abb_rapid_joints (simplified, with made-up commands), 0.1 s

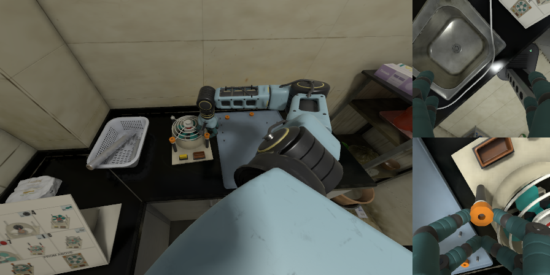R joints 25 82 -40 116 68 -81 8, 399 -402 114, 7 -13 -99, 91 41 1, 19, tips 19 -17 130, 19 18 131, -19 5 126, -19 -5 127. L joints 91 114 -54 136 -62 115 -62, 230 392 369, 0 0 -100, 0 -100 0, 112, tips 19 66 131, 19 -66 131, -19 -66 131, -19 66 131. Torso joints 709. Base. Head -48 51. Camera 101 -56 638, 42 -46 -78, -74 -67 0
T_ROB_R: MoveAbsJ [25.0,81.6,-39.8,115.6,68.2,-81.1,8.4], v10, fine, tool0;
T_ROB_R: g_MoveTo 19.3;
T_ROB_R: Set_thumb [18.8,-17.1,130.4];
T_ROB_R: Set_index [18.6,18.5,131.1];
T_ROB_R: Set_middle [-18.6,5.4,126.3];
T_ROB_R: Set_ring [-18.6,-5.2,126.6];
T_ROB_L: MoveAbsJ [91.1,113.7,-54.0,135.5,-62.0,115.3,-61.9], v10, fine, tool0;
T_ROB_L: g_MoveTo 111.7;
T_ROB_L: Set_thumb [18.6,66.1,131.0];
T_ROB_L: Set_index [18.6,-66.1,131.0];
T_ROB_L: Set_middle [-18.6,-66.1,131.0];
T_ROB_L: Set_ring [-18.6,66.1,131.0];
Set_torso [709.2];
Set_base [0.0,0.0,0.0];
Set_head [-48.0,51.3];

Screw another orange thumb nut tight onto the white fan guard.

T_ROB_R: MoveAbsJ [27.5,79.5,-41.1,113.9,69.3,-87.1,39.7], v100, fine, tool0;
T_ROB_R: g_MoveTo 4.7;
T_ROB_R: Set_thumb [18.8,3.1,121.4];
T_ROB_R: Set_index [19.6,-12.4,115.1];
T_ROB_R: Set_middle [-18.6,-9.6,117.3];
T_ROB_R: Set_ring [-18.6,9.8,117.6];
T_ROB_L: MoveAbsJ [91.1,113.6,-54.0,135.5,-62.0,115.3,-61.8], v10, fine, tool0;
Set_base [0.1,0.0,0.0];
